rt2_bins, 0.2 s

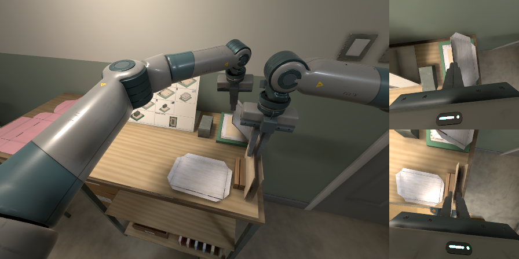R 481 -163 151, 0 0 -100, -18 -98 0, 13. L 753 -133 144, 29 -15 -95, -17 -98 10, 0. Base. Camera 141 4 535, 75 5 -66, 6 -100 0

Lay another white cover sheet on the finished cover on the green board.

0 128 128 127 128 128 128 229 131 139 106 139 127 128 255 128 128 128
